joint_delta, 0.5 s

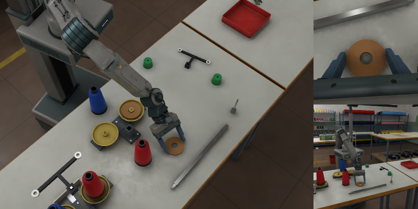R joints 40 65 32 91 -128 26 -69, 721 -239 18, 61 -28 -74, -42 -91 0, 76. Torso joints 537. Base. Camera 911 -770 1264, -23 46 -86, 89 46 0

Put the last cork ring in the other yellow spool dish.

R500488499505513497493490
